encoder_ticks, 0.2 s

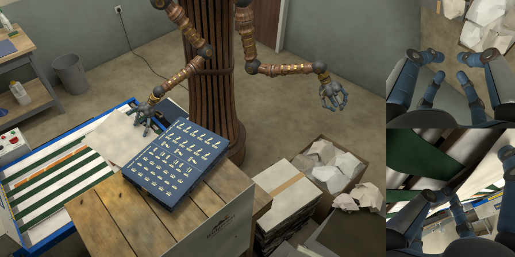R joints 82 -37 -34 109 -32 -34 5, 447 -455 851, 37 -61 -70, 54 -48 70, 0, tips 0 -10 181, 116 2 177, -1 8 183, -115 0 177. L joints 36 9 30 103 -2 -76 41, 386 829 987, 26 50 -82, 36 -84 -40, 42, tips 0 31 179, 30 0 179, 0 -30 179, -32 0 179. Torso joints 573. Camera 1834 261 2322, -67 -16 -73, -13 99 -10
2976,1626,1658,3292,1679,1664,2105,0,0,-10,181,116,2,177,-1,8,183,-115,0,177,2458,2146,2387,3224,2030,1180,2510,42,0,31,179,30,0,179,0,-30,179,-32,0,179,573

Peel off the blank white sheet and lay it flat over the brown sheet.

3048,1586,1629,3284,1595,1687,2156,0,0,8,171,116,0,177,0,-19,168,-116,0,177,2457,2146,2387,3224,2030,1179,2510,42,0,31,179,30,0,179,0,-30,179,-31,0,179,573
